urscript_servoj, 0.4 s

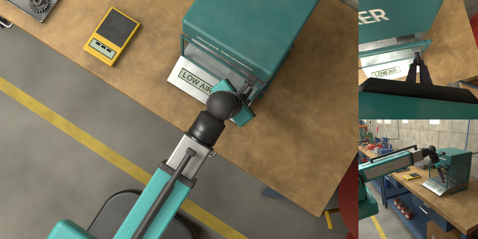R joints 0 99 67 -9 -77 21, 730 -43 156, 37 -15 -92, -37 -93 1, 10. Torso joints 672. Camera 422 -31 1441, 12 9 -99, 54 -84 -1
servoj([0.0039, 1.7233, 0.067, -0.1548, -1.3395, 0.3751])
rq_move(235)
set_torso([0.672])

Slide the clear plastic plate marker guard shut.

servoj([0.0155, 1.7214, 0.068, -0.1277, -1.3202, 0.3164])
rq_move(241)
